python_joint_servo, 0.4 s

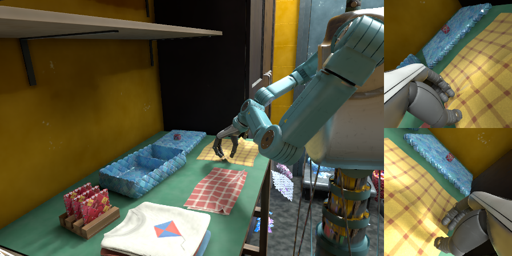R joints 41 59 -71 116 17 -60 72, 435 -263 830, 0 0 -100, 100 -2 0, 26, tips 15 27 124, 21 67 125, 4 68 125. L joints 36 4 -64 93 -4 -86 63, 442 -30 828, 0 1 -100, -100 3 0, 26, tips 15 -26 124, 21 -67 126, 4 -68 125. Torso joints 347. Base. Camera 173 942 1258, 38 -88 -30, -92 -38 -5
right.servo_j([0.719, 1.035, -1.240, 2.027, 0.299, -1.047, 1.260])
right.gripper.move(0.026)
right.move_thumb(0.015, 0.027, 0.124)
right.move_index(0.021, 0.067, 0.125)
right.move_middle(0.004, 0.068, 0.125)
left.servo_j([0.620, 0.072, -1.122, 1.622, -0.075, -1.494, 1.101])
left.gripper.move(0.026)
left.move_thumb(0.015, -0.026, 0.124)
left.move_index(0.021, -0.067, 0.126)
left.move_middle(0.004, -0.068, 0.125)
torso.move(0.347)
base.move(0.000, 0.000, 0.000)

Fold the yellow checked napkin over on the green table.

right.servo_j([0.841, 0.954, -1.240, 1.985, 0.402, -1.125, 1.200])
right.move_thumb(0.015, 0.026, 0.125)
right.move_index(0.021, 0.067, 0.126)
left.servo_j([0.607, 0.026, -1.143, 1.715, -0.108, -1.624, 1.108])
left.move_thumb(0.016, -0.027, 0.124)
left.move_middle(0.004, -0.067, 0.125)
